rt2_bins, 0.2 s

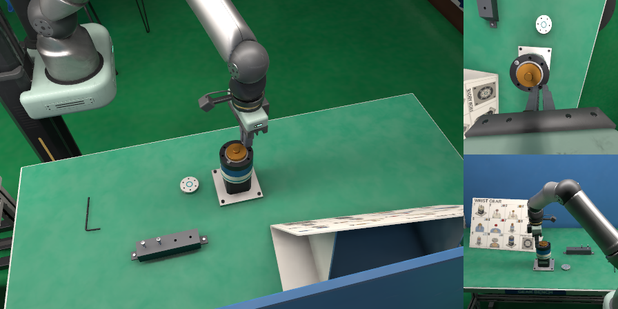R 444 -414 145, 0 0 -100, -15 99 0, 7. Camera 291 -962 827, 13 60 -79, 97 -23 -2

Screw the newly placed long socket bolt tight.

0 128 129 128 129 128 168 204
